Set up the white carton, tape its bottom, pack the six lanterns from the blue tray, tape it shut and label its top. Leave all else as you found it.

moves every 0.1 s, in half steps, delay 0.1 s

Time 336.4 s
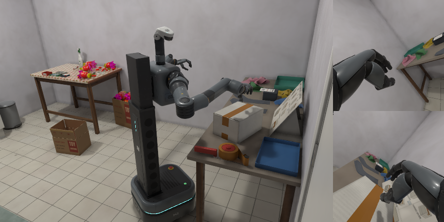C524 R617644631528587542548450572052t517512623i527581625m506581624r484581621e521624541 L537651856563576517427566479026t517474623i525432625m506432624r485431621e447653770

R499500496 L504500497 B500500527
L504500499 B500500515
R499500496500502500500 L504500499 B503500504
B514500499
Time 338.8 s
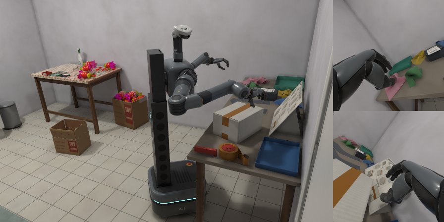C524 R624644594542587527573450546052t517512623i527581625m506581624r484581621e500624551 L642651831565576491425565510026t517475623i525432625m506432624r485431621e524653790

B500500424
L500500500 B500500429
B500500435
B500500441
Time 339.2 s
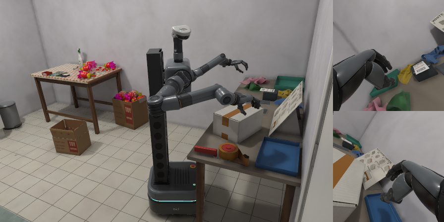C524 R605644570547587517581450529052t517512623i527581625m506581624r484581621e474624554 L673651798561576477429565526026t517475623i525432625m506432624r485431621e549653782

L498500502 B500500450
B500500460
B499500472
R502500502 L499500504 B499500483
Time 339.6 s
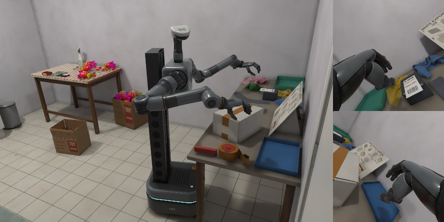C524 R592644558549587512584450519052t517512623i527581625m506581624r484581621e462624557 L686651777558576470432565534026t517475623i525432625m506432624r485431621e560653777

R503498504 L497500506 B500500494
hold
hold
hold
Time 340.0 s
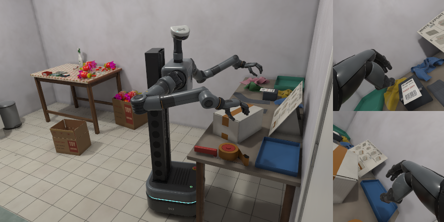C524 R590644557549587510585450518052t517512623i527581625m506581624r484581621e459624558 L688651774558576469433565535026t517475623i525432625m506432624r485431621e563653775

hold
L500498498
hold
hold
L500502500
